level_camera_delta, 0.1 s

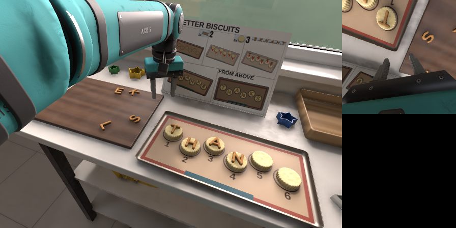R -10 353 515, 0 100 0, -97 0 -23, 53. Camera 448, 3 65 76, 100 -4 0

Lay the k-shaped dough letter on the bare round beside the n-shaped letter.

R447503550501482501500
